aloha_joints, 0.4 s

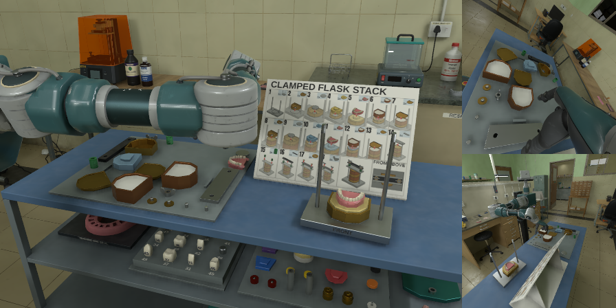R joints 109 88 -110 104 118 -65 -52, 441 -342 1007, -1 -1 -100, 48 88 -1, 96, tips 15 -11 123, 23 100 126, 6 105 125, -10 40 66, -21 39 60. Torso joints 707. Base. Camera -450 -696 1397, 86 29 -41, 31 -95 -2
[1.909, 1.532, -1.925, 1.816, 2.065, -1.128, -0.906, 1.00, 0.015, -0.011, 0.123, 0.023, 0.100, 0.126, 0.006, 0.105, 0.125, -0.010, 0.040, 0.066, -0.021, 0.039, 0.060, 0.707, 0.000, 0.000, 0.000]

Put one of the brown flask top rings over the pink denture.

[1.835, 1.316, -2.072, 1.833, 2.161, -0.946, -1.104, 1.00, 0.015, -0.011, 0.123, 0.023, 0.104, 0.125, 0.006, 0.105, 0.125, -0.010, 0.041, 0.065, -0.021, 0.039, 0.059, 0.707, 0.000, 0.000, 0.000]
